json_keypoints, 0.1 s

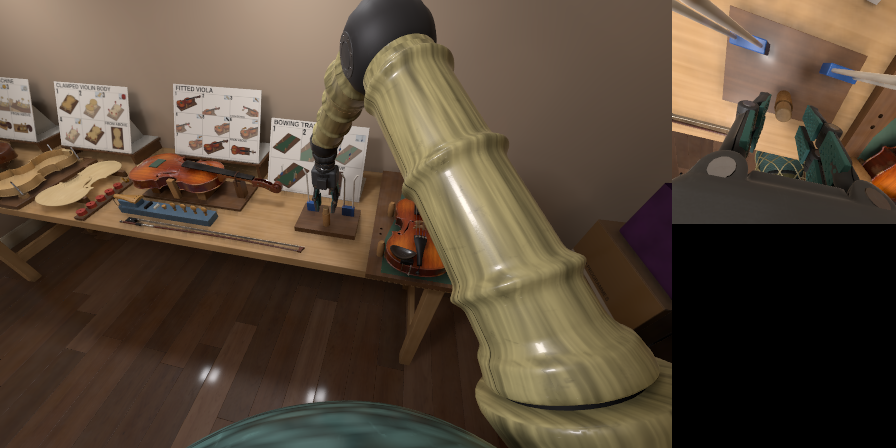R 886 -38 99, -2 0 -100, -30 -96 0, 45. Base. Head -5 43. Camera 133 -8 706, 73 -6 -68, -9 -100 0
{"arm": {"points": [888.5, -38.2, 219.0, 896.0, -6.7, 99.0, 876.8, -68.6, 99.0]}, "base": [0.0, 0.0, 0.000], "head": [-0.087, 0.750]}

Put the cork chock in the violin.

{"arm": {"points": [890.0, -38.5, 200.7, 898.2, -7.0, 80.7, 879.1, -68.9, 80.6]}, "base": [0.1, 0.0, 0.000]}
